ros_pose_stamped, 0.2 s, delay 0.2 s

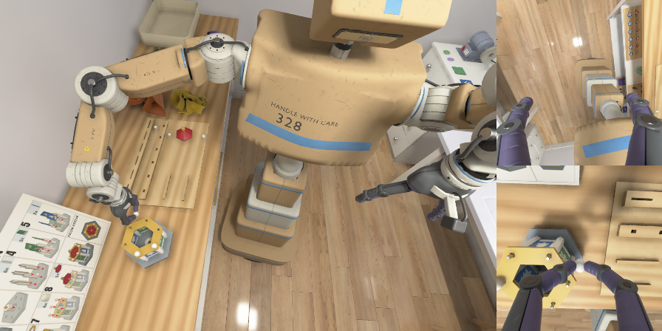R 356 -498 138, -1 1 -100, -98 -18 1, 9, tips 0 -12 145, 0 14 146. L 294 183 533, 0 0 -100, 0 -100 0, 126, tips 0 75 146, 0 -74 147. Base. Camera 541 -114 972, -50 -5 -86, -23 97 8
right_pose: {position: {x: 0.3562, y: -0.4980, z: 0.1377}, orientation: {x: 0.767, y: -0.642, z: -0.008, w: 0.002}}
right_gripper: {position: 0.0091}
right_thumb: {thumb_x: 0.0000, thumb_y: -0.0119, thumb_z: 0.1453}
right_index: {index_x: 0.0000, index_y: 0.0138, index_z: 0.1457}
left_pose: {position: {x: 0.2941, y: 0.1830, z: 0.5331}, orientation: {x: -1.000, y: 0.000, z: 0.000, w: 0.000}}
left_gripper: {position: 0.1261}
left_thumb: {thumb_x: 0.0000, thumb_y: 0.0746, thumb_z: 0.1460}
left_index: {index_x: 0.0000, index_y: -0.0740, index_z: 0.1466}
base: {forward: 0.0000, left: 0.0000, turn_left: 0.000}

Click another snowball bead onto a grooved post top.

right_pose: {position: {x: 0.4481, y: -0.4911, z: 0.1528}, orientation: {x: 0.767, y: -0.642, z: -0.003, w: 0.004}}
right_gripper: {position: 0.0000}
right_thumb: {thumb_x: 0.0000, thumb_y: -0.0013, thumb_z: 0.1407}
right_index: {index_x: 0.0000, index_y: -0.0027, index_z: 0.1383}
left_pose: {position: {x: 0.2946, y: 0.1833, z: 0.5329}, orientation: {x: -1.000, y: 0.000, z: 0.001, w: 0.001}}
